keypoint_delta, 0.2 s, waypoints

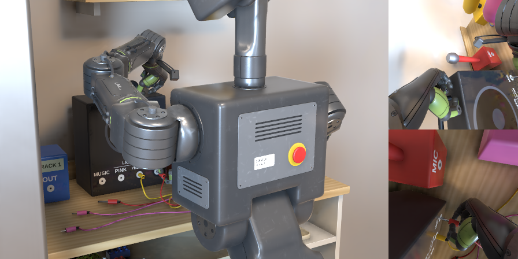R -107 589 1697, -89 45 2, 45 87 21, 2, tips 18 34 107, 19 56 109, 6 45 62, -10 43 55, -22 43 50. L -151 346 1754, -52 80 31, -55 -3 -84, 13, tips 17 -27 107, 17 -66 108, 7 -44 74, -10 -40 66, -21 -39 59. Base. Camera 627, 0 25 97, 100 0 0

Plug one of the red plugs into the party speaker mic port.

R499500502502504502498496500t501515491i503484490m500500500r500499500l501499499 L500510501496500493501501501t500499500i500497503m500500500r500500500l500500500 B500500500
